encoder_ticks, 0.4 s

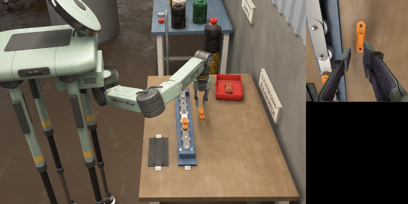R joints 62 108 -80 108 -69 94 -34, 679 -45 83, -1 0 -100, 99 -14 -1, 24. Torso joints 607. Base. Camera 336 -1332 1069, 7 80 -59, 99 -12 -5
2759,3281,1138,3272,1261,3119,1658,24,607,0,0,2048

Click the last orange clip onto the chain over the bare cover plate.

2732,3261,1102,3273,1227,3088,1673,24,607,0,0,2048
